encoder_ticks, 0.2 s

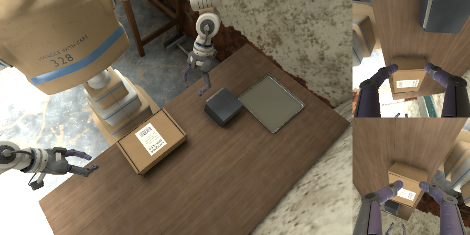R joints 112 40 -94 99 -71 17 -37, 459 -185 1001, 19 37 -91, -95 -16 -26, 30, tips 0 -24 146, 0 23 147. L joints 115 47 -100 96 -71 20 -28, 464 256 990, 19 -35 -92, 98 16 15, 50, tips 0 34 146, 0 -33 147. Torso joints 450. Base. Camera 705 0 1585, -30 21 -93, 63 77 -3
3327,2498,983,3172,1237,2244,1630,30,0,-24,146,0,23,147,3361,2585,905,3144,1241,2279,1730,50,0,34,146,0,-33,147,450,0,0,2048

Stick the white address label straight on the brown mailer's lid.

done
